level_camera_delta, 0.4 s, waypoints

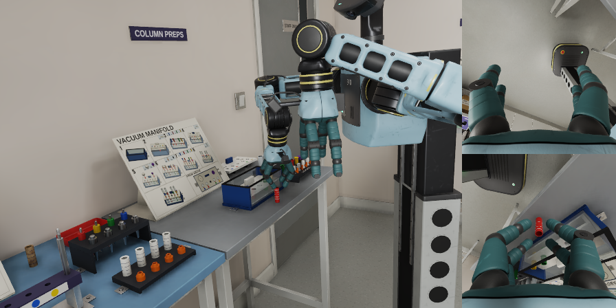R 118 372 1106, -3 98 17, -99 0 -17, 21, tips 19 -18 131, 19 18 131, -19 19 131, -19 -19 131. L 152 185 656, 0 100 0, 4 0 100, 112, tips 19 66 131, 19 -66 131, -19 -66 131, -19 66 131. Base. Camera 451, -2 23 97, 100 9 0

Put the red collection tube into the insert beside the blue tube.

R500520500500501500506t500497500i500503500m500502500r500498500 L500500500 B500500500
